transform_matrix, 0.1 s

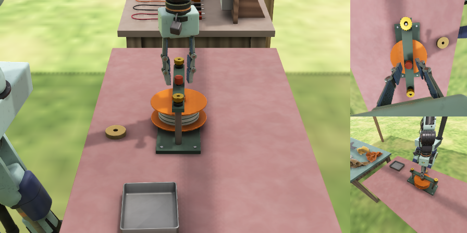R 468 254 156, 0 1 -100, -96 -27 -1, 46. Base. Camera 570 -1074 805, -7 86 -50, 100 8 -1
matrix: 0.268 -0.963 0.001 0.468 -0.963 -0.268 0.015 0.254 -0.014 -0.005 -1.000 0.156; gripper: 0.046
base: 0.000 0.000 0.000

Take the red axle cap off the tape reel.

matrix: 0.268 -0.963 0.002 0.468 -0.963 -0.268 0.015 0.253 -0.014 -0.006 -1.000 0.156; gripper: 0.006
